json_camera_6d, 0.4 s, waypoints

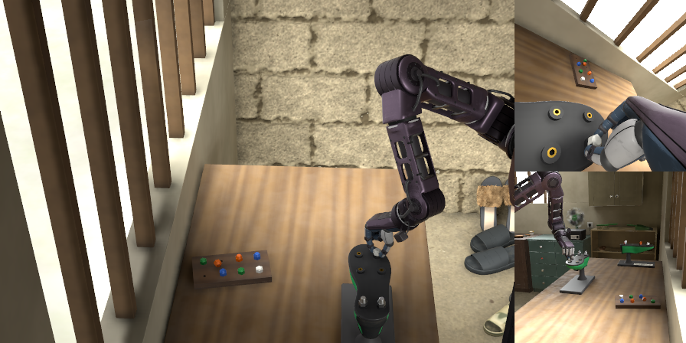R 270 177 1926, 2 81 59, -77 -36 53, 6, tips 15 27 104, 13 52 106, 6 37 53, -8 35 47, -18 35 43. Base. Camera 1451, -3 -81 -59
{"arm": {"position": [0.270, 0.177, 1.926], "rotation": [-0.640, 0.462, -0.614, -0.768, -0.363, 0.528], "gripper": 0.006, "thumb": [0.015, 0.027, 0.104], "index": [0.013, 0.052, 0.106], "middle": [0.006, 0.037, 0.053], "ring": [-0.008, 0.035, 0.047], "little": [-0.018, 0.035, 0.043]}, "base": [0.000, 0.000, 0.000]}

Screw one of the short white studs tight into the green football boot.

{"arm": {"position": [0.270, 0.177, 1.927], "rotation": [0.051, 0.585, -0.809, -0.998, 0.050, -0.027], "gripper": 0.013, "thumb": [0.014, 0.021, 0.104], "index": [0.013, 0.058, 0.105], "middle": [0.006, 0.036, 0.059], "ring": [-0.008, 0.034, 0.053], "little": [-0.018, 0.033, 0.047]}, "base": [0.000, 0.000, 0.000]}
